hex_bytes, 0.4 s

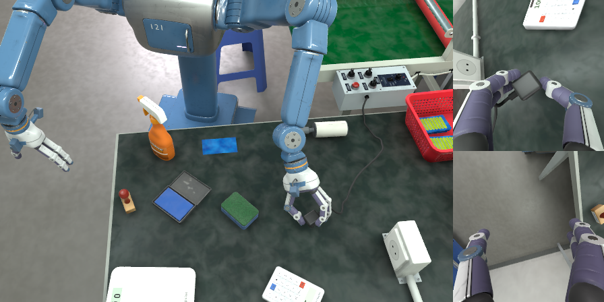R -510 883 596, 0 100 0, 98 0 -21, 126, tips 0 -75 146, 12 74 147, -12 74 147. L 224 957 451, 29 73 -62, -86 48 16, 35, tips 0 26 144, 12 -21 146, -12 -32 147. Camera 1776, 0 82 58, 100 0 0

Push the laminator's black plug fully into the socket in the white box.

80080080080080080000080080080080080080080080080081F65290798F6BFB00D60800800800800800800800800800
